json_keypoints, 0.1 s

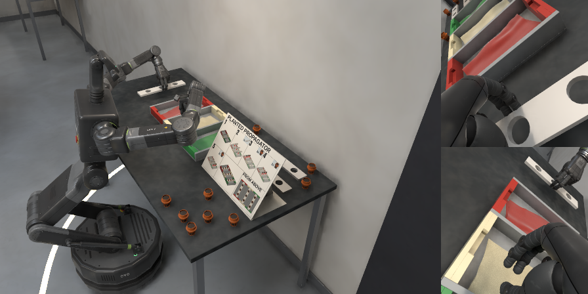R 479 35 142, 0 0 -100, -19 98 0, 16, tips 15 31 124, 24 62 125, 6 62 125, -10 40 66, -21 39 60. L 474 549 67, 0 0 -100, -19 98 0, 49, tips 15 -14 124, 23 -77 125, 6 -78 125, -10 -43 56, -22 -41 51. Base. Camera 23 -1590 1157, 30 75 -59, 93 -37 1
{"right": {"points": [478.2, 34.5, 262.2, 482.2, 16.6, 142.2, 475.3, 52.4, 142.2], "thumb": [14.9, 30.8, 124.4], "index": [23.9, 62.2, 125.4], "middle": [6.4, 62.2, 124.9], "ring": [-10.0, 40.4, 65.9], "little": [-21.2, 38.9, 59.5]}, "left": {"points": [473.8, 548.5, 187.2, 467.3, 582.6, 67.3, 480.5, 515.3, 67.0], "thumb": [14.9, -13.8, 124.1], "index": [23.3, -77.4, 125.1], "middle": [6.3, -77.6, 124.9], "ring": [-9.9, -43.0, 55.9], "little": [-21.7, -41.3, 50.7]}, "base": [0.0, 0.0, 0.000]}

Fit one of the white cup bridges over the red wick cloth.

{"right": {"points": [478.2, 34.5, 262.0, 482.3, 16.6, 142.0, 475.3, 52.7, 142.0], "thumb": [15.0, 31.0, 124.5], "middle": [6.2, 62.8, 125.1], "ring": [-10.0, 40.5, 65.9], "little": [-20.9, 38.8, 59.6]}, "left": {"points": [476.1, 536.5, 200.5, 471.0, 563.2, 80.6, 481.5, 510.2, 80.5], "thumb": [16.0, -36.4, 120.2], "index": [22.3, -65.6, 123.3], "middle": [6.0, -66.7, 122.0], "ring": [-10.1, -43.2, 55.7], "little": [-21.3, -41.3, 50.7]}, "base": [0.0, -0.2, 0.000]}
